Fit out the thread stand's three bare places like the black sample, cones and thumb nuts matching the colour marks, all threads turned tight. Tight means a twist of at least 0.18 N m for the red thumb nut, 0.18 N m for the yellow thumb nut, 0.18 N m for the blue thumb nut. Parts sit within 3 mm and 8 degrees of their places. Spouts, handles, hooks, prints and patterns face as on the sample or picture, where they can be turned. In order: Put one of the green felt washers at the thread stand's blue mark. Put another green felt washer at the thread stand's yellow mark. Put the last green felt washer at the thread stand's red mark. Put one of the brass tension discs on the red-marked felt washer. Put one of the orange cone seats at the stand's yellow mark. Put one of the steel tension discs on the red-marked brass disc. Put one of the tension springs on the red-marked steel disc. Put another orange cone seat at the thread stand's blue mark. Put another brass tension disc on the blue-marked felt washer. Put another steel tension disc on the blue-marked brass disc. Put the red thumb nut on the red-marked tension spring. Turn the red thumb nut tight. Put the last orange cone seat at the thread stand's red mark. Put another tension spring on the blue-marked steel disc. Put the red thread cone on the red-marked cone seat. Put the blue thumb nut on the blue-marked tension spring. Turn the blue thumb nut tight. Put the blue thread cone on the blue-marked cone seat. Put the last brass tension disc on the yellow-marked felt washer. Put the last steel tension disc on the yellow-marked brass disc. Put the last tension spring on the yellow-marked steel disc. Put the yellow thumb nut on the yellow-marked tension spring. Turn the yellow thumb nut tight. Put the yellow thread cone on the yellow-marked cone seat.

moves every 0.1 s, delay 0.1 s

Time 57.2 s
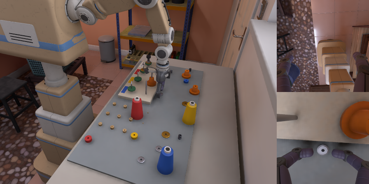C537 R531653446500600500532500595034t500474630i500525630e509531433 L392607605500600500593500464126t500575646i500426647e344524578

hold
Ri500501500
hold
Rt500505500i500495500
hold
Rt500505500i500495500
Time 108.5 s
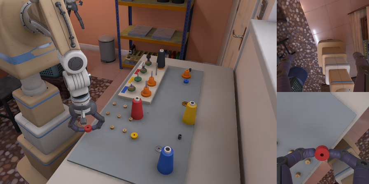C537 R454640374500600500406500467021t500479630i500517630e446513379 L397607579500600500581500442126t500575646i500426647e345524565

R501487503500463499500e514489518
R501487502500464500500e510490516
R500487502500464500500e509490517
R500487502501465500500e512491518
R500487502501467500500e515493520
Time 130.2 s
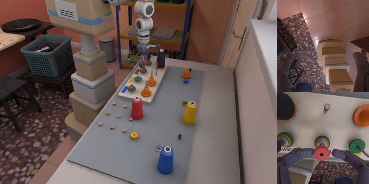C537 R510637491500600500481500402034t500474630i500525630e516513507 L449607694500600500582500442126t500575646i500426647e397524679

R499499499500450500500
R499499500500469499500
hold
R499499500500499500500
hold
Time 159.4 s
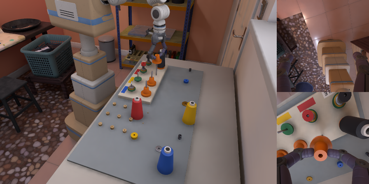C537 R529622485500600500576500565022t500476630i500515631e514505516 L449607694500600500582500442126t500575646i500426647e397524679

R499502501
R499503500
R499503499
R499506499
R498509500
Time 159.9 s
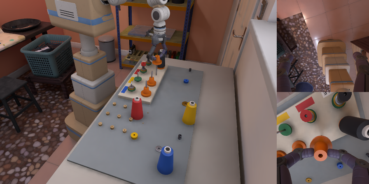C537 R529625486500600500576500565022t500476630i500515631e515506515 L449607694500600500582500442126t500575646i500426647e397524679

R498514500
R498518500
R498521500
R499524500
R499524500e513522492
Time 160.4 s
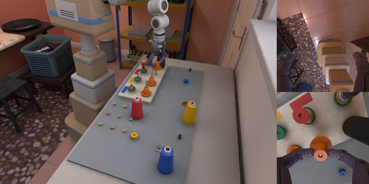C537 R529635486500600500576500565022t500476630i500515631e519512511 L449607694500600500582500442126t500575646i500426647e397524679

R498521500
R498514500
R498508500
hold
hold
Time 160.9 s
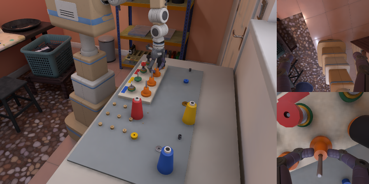C537 R529644486500600500576500565022t500476630i500515631e523521507 L449607694500600500582500442126t500575646i500426647e397524680

R499499500
hold
Rt500505498i500493497
Rt500502499i500497499
R499497500t500499500i500501500
Rt500497500i500503500
R498496499t500494500i500505500
R500489498t500492500i500513499
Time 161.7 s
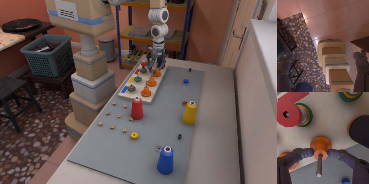C537 R529644486500600500576500565025t500475630i500516631e523521507 L449607694500600500582500442126t500575646i500426647e397524680

R504482497t500497500i500510500
R516480492500499500500t500501500
R530482486t500503500i500502500
R540488485501499501500
R547495488501498500500t500501500
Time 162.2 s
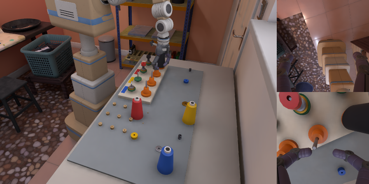C537 R536636482500600500575500566039t500471630i500527631e521517509 L449607695500600500582500442126t500575646i500426647e397524679

R548500496500497500500t500501500
R548503504
R544506514499498499500
R541509522500497499500
R537511529500498499500
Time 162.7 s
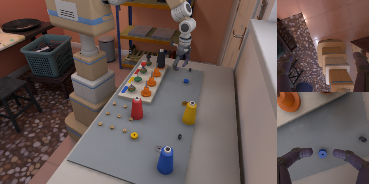C537 R563637482499600500572501569038t500472630i500527631e528526509 L450607694500600500582500442126t500575646i500426647e397524680

R532512534500498499500
R525512535
R517512532500499499500e512514515
R511510523
R505508514500499499500
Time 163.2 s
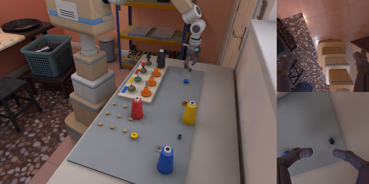C537 R580645501499600500570500572038t500472630i500527631e536537517 L449607694500600500582500442126t500575646i500426647e397524680

R501503506
hold
hold
hold
hold
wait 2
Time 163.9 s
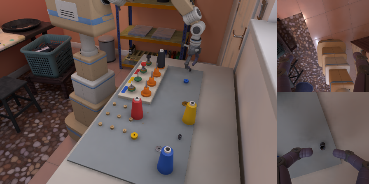C537 R582647503500600500569500572038t500472630i500527631e537538517 L449607694500600500582500442126t500575646i500426647e397524680

hold
R498506500t500505500i500495500
R498513500
R498514499i500495500
R498510500t500503500i500497500
R498505500t500500499i500497499
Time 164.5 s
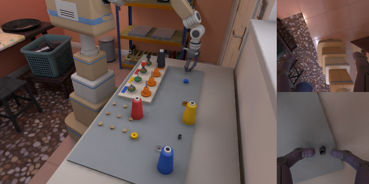C537 R582653503500600500569500572029t500477630i500522631e538543517 L450607694500600500582500442126t500575646i500426647e397524680

Rt500501500i500499500
Rt500499499i500497499
Rt500499500i500499500
Rt500504500i500495500
hold
Rt500505500i500495500
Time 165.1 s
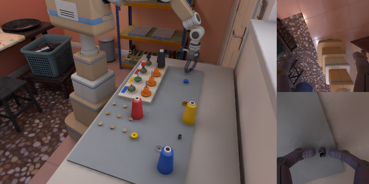C537 R582654503500600500569500572020t500480630i500517630e538544516 L449607694500600500582500442126t500575646i500426647e397524680

Rt500504500i500495500
Ri500495500
Rt500503500i500495500
Rt500503500i500495500
Rt500499500i500499500
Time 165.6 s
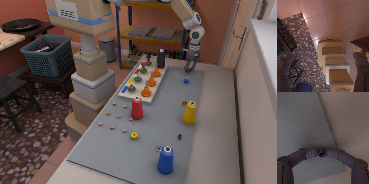C537 R582654503500600500569500572011t500484630i500512631e538544516 L449607694500600500582500442126t500575646i500426647e397524680

Rt500501499i500497498
Rt500503497i500494496
R498497500t500505497i500493495
R498494500i500494496
R497489499t500505498i500493497
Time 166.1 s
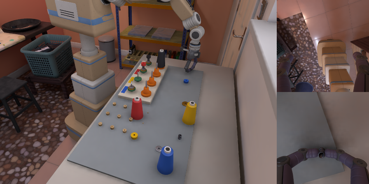C537 R582653503500600500569500572008t500485629i500510629e538543516 L449607694500600500582500442126t500575646i500426647e397524680

R495485500
R492481500
R483476498
R472472496
R464471495
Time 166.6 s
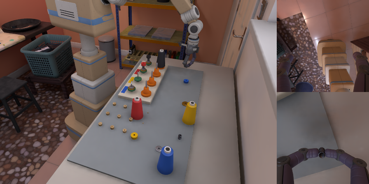C537 R577644503500600500569500572008t500485629i500510630e535535516 L450607694500600500582500442126t500575646i500426647e397524680

R461472494
R459473494e482467505
R460475495
R462476495
R467480496
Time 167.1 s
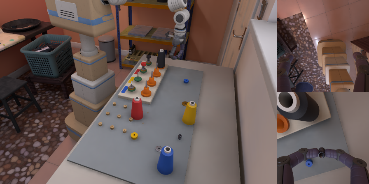C537 R554629500501600500570499572008t500485629i500510630e522512518 L449607694500600500582500442126t500575646i500426647e397524679

R475485496
R483490497
R492495499
hold
hold
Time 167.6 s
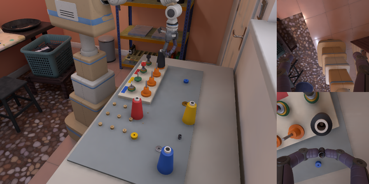C537 R547625499500600500569500572008t500485629i500510630e518507518 L449607694500600500582500442126t500575646i500426647e397524679

hold
R498498499
B497499500
B487497500
B474493500
B461490499
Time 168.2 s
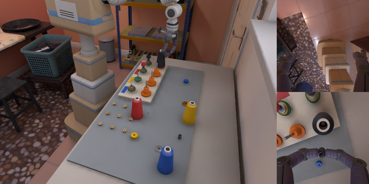C537 R545625496500600500569500572008t500485629i500510630e516507513 L448608692500600500582500443126t500575646i500426647e395524674

B451487499
B445486499
B444486499
B444486499
B451487499
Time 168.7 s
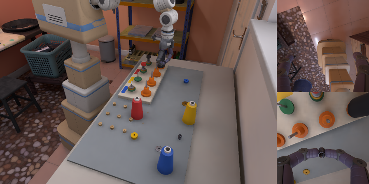C537 R536625470500600500570500572008t500485629i500510630e507507490 L439607666500600500582500442126t500575646i500426647e386524652

B459489499
B471492499
B485496500
hold
R500498504
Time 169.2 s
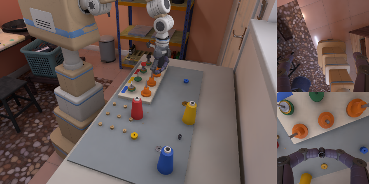C537 R528625451500600501570499572008t500485629i500510630e500507472 L432607647500600501581500442126t500575646i500426647e380525633

hold
hold
hold
hold
hold
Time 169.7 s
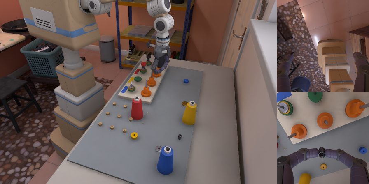C537 R529625452500600500570500572008t500485629i500510630e500507472 L433607648500600500581500442126t500575646i500426647e380524633

hold
hold
R497499499
R490499498
R480499497
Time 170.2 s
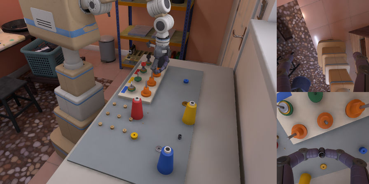C537 R529625452500600500570500572008t500485629i500510630e500507472 L433607648500600500581500442126t500575646i500426647e380524633

R468500496
R459501494
R454503493
R451506492
R455507493
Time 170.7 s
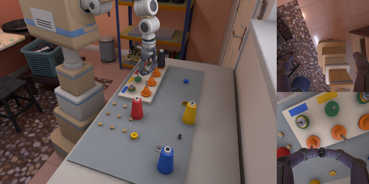C537 R511626450500600500570500572008t500485629i500510630e495504469 L433607648500600500581500442126t500575646i500426647e380524633

R461509494
R473510496
R484509498
R493505499
hold
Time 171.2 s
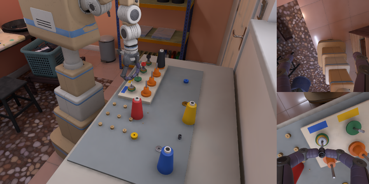C537 R494632447500600500570499572008t500485629i500510630e492507461 L433607648500600500581500442126t500575646i500426647e380524633

hold
hold
R500499500
R501499501
R500500501
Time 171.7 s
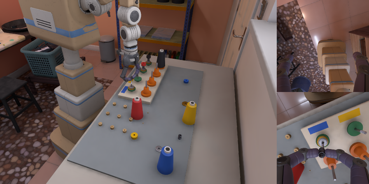C537 R494632447500600500570500572008t500485629i500510630e492507461 L433607648500600500581500442126t500575646i500426647e380524633

R499502500
R499503500
R498504499
R498506499
R499508500
